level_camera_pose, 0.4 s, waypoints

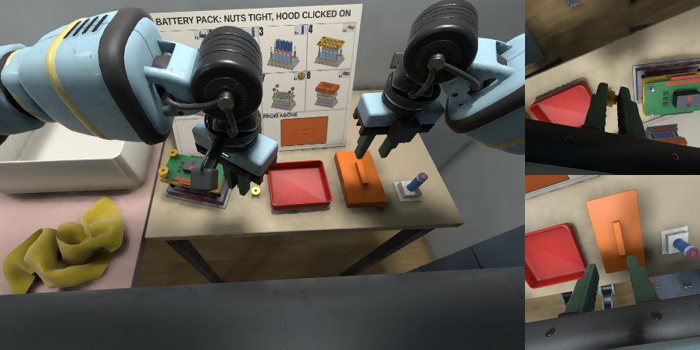R 209 368 287, 0 100 1, 100 0 6, 36. L -41 365 212, -3 100 -4, -85 0 53, 14. Base. Head -3 58. Camera 1293, 0 84 54, 100 0 0
R552592322500600501600500506036 L490591303497600496415500553014 B500500500 E500500

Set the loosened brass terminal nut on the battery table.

R552592322500600501600500507036 L490606298497600495415500552007 B499500500
